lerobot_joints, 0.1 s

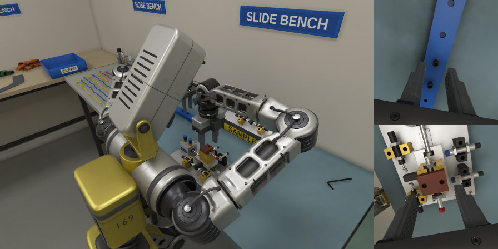R joints 114 12 -87 107 -65 90 6, 309 23 140, 0 0 -100, 100 0 0, 50. L joints 120 55 -125 79 -72 84 109, 494 384 66, -1 0 -100, -100 -1 1, 28. Torso joints 323. Base. Camera -136 -461 659, 49 67 -55, 78 -62 -6
{"right_j1.pos": 114.3, "right_j2.pos": 12.4, "right_j3.pos": -87.5, "right_j4.pos": 107.2, "right_j5.pos": -65.0, "right_j6.pos": 90.1, "right_j7.pos": 5.6, "right_grip.pos": 46, "left_j1.pos": 119.8, "left_j2.pos": 54.6, "left_j3.pos": -124.7, "left_j4.pos": 79.2, "left_j5.pos": -71.9, "left_j6.pos": 84.4, "left_j7.pos": 109.2, "left_grip.pos": 25, "t1.pos": 323.1, "forward.pos": 0.0, "left.pos": 0.0, "turn_left.pos": 0.0}

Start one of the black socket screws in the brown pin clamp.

{"right_j1.pos": 114.5, "right_j2.pos": 21.5, "right_j3.pos": -88.2, "right_j4.pos": 112.7, "right_j5.pos": -64.7, "right_j6.pos": 90.8, "right_j7.pos": 9.6, "right_grip.pos": 46, "left_j1.pos": 118.8, "left_j2.pos": 54.8, "left_j3.pos": -124.8, "left_j4.pos": 79.6, "left_j5.pos": -72.3, "left_j6.pos": 83.3, "left_j7.pos": 109.1, "left_grip.pos": 25, "t1.pos": 323.0, "forward.pos": 0.0, "left.pos": 0.0, "turn_left.pos": 0.0}
